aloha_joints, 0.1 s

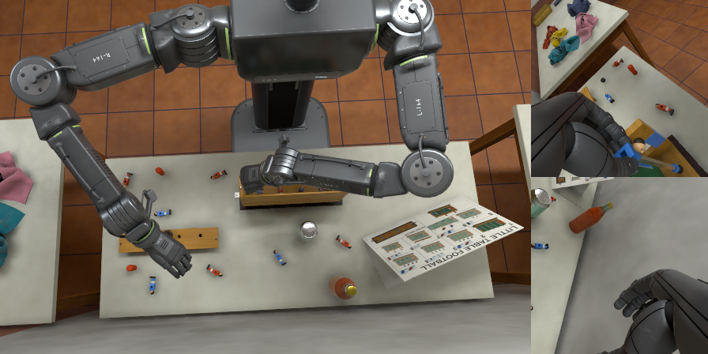R joints 101 79 -116 112 89 -34 -35, 502 -319 988, 29 -17 -94, 50 87 0, 50, tips 13 8 105, 17 71 106, 3 70 106, -10 71 102, -23 73 91. L joints 86 8 -114 113 66 -42 21, 300 -110 899, -1 15 -99, 5 99 15, 10, tips 13 -26 105, 17 -49 106, 4 -49 105, -10 -44 102, -24 -45 92. Torso joints 772. Base. Camera 527 -97 1946, -21 1 -98, 6 100 0
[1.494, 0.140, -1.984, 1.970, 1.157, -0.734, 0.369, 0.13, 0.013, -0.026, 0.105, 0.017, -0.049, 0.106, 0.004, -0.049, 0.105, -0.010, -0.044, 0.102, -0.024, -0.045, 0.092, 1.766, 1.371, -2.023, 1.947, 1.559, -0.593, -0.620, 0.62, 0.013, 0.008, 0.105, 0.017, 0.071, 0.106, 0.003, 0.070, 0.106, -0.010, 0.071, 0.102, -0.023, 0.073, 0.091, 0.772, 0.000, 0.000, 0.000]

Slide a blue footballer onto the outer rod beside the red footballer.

[1.481, 0.138, -1.991, 1.964, 1.139, -0.730, 0.373, 0.00, 0.011, -0.041, 0.101, 0.017, -0.039, 0.103, 0.004, -0.047, 0.104, -0.010, -0.038, 0.100, -0.024, -0.045, 0.092, 1.766, 1.371, -2.023, 1.947, 1.560, -0.593, -0.620, 0.61, 0.013, 0.008, 0.105, 0.018, 0.071, 0.106, 0.003, 0.070, 0.106, -0.010, 0.071, 0.102, -0.023, 0.073, 0.091, 0.772, 0.000, 0.000, 0.000]
